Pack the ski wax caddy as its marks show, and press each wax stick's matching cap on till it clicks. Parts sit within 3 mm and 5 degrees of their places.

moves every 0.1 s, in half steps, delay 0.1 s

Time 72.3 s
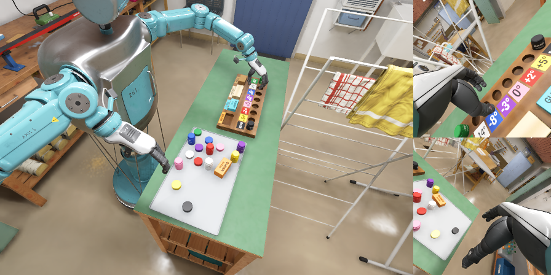C551 R464625327500600500595500469096t515488623i521606624m504606625e382603298 L571672478501600499414501550045t515483624i524423625m506423625e494612536

L446500401500526502500
L446500399500526502500e523500470
L446500401500526500500e525498466
L446500401500528500500e527502459
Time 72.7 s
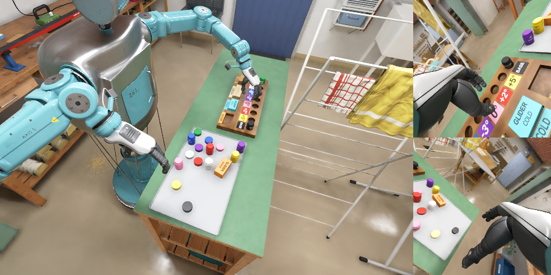C551 R464625327500600500595500469096t515488623i521606624m504606625e382603298 L559672457501600499425501566045t515483624i524423625m506423625e498613531

L446500401500528500500e527504455
L446500401500528500500e529504449
L446500403500530502500e529504443
L446500401500530502500e527506439
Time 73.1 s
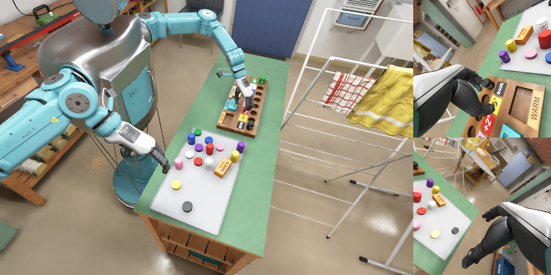C551 R464625327500600500595500469096t515488623i521606624m504606625e382603298 L548672436501600500440501580045t515483624i524423625m506423625e503614521

L446500401498530500500e527506431
L446500401498530500500
L446500401500530500500
L446500401500530500500
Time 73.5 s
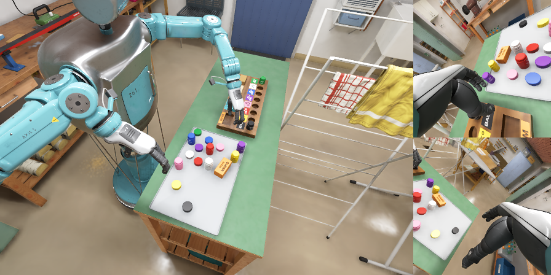C551 R464625327500600500595500469096t515488623i521606624m504606625e383603298 L536672415500600499459501591045t515483624i524423625m506423625e509615507

L446500403500532500500
L446500403500530500500e508502412
L446500401500528500500e502500408
L446502401500524500500e496504406
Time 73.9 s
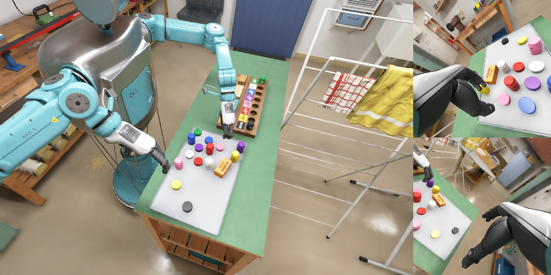C551 R464625327500600500595500469096t515488623i521606624m504606625e383603298 L525673394500600500481500598045t515483624i524423625m506423625e512616489

L446506403500524500500e488510406
L452516411498526500500e482518412
L461526425498526500500e479522422
L475530452500522500500
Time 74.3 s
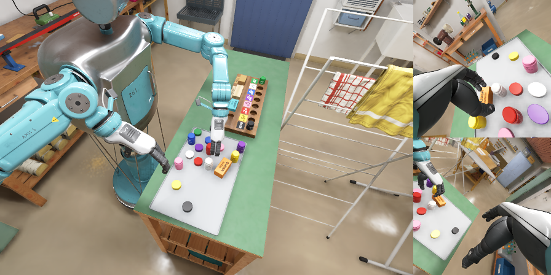C551 R464625327500600500595500469096t515488623i521606624m504606625e382603298 L514674374500600500500500600045t515483624i524423625m506423625e510618469

L488526478500516500500
L496514496498508500500
L500506502
hold
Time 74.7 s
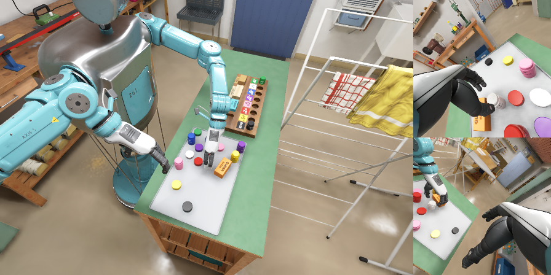C551 R464625327500600500595500469096t515488623i521606624m504606625e382603298 L510679367500600500512500599045t515483624i524423625m506423625e507622462

hold
L500500500
L500508500
L502520500
L502534500
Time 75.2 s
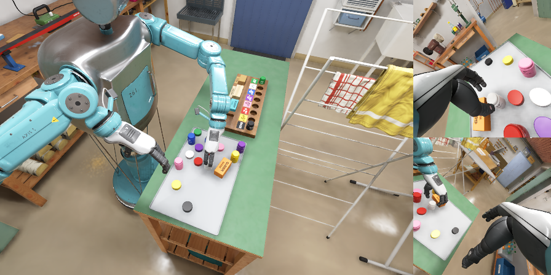C551 R464625327500600500595500469096t515488623i521606624m504606625e382603298 L510680368500600500512500599045t515483624i524423625m506423625e507623462

L500542500500500498500
L500538500t500494500i500505500m500505500
L500528500
L500518500i500505500m500505500
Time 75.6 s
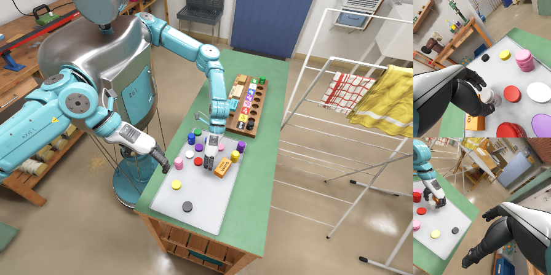C551 R464625327500600500595500469096t515488623i521606624m504606625e382603298 L510687368500600500512500599043t515482625i524424625m506424625e505627461

Lt500495500i500505500m500505500
Lt500496500i500505500m500505500
Lt500496500i500505500m500505500
Lt500499500i500501500m500501500
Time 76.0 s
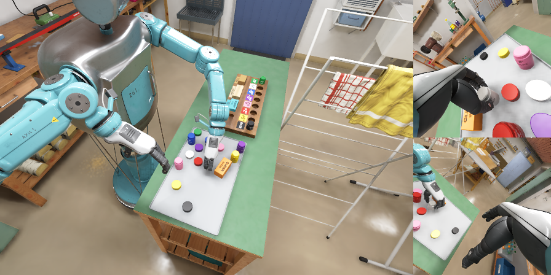C551 R464625327500600500595500469096t515488623i521606624m504606625e382603298 L510690368501600500512500599031t515477625i524430626m506431626e505628461

Lt501489497i499505499m500504498
Lt502479493i498509497m500508496
Lt502473491i498513496m499512495
hold
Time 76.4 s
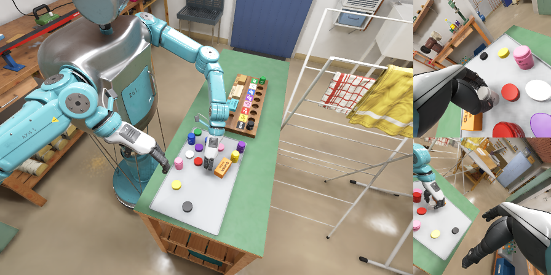C551 R464625327500600500595500469096t515488623i521606624m504606625e382603298 L510690368501600500512500599028t516474624i524431625m506432625e505628461

L500496500i498514496
L500484500m500512496
L502466502
L506440512
